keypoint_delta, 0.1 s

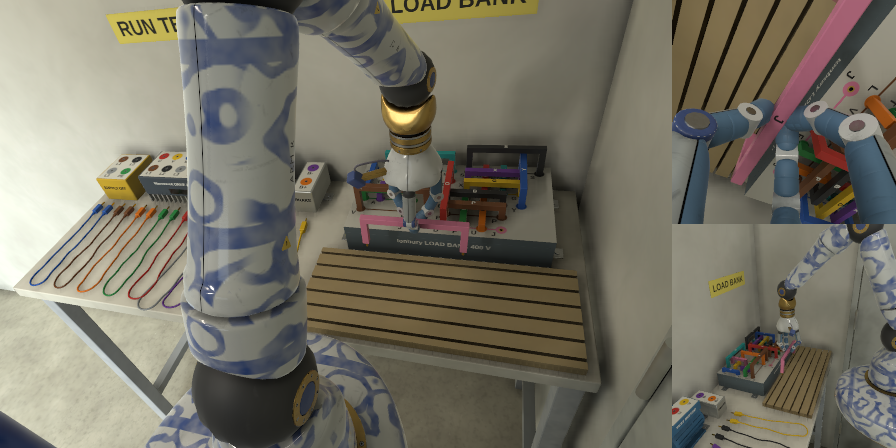R 47 516 553, 0 100 -1, 28 1 96, 4, tips 0 -16 146, 6 5 142, -3 5 145. Base. Camera 645, -12 67 73, 99 17 0

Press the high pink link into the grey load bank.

R548494537490500459514499543t500538471i464478459m537475452 B500500500
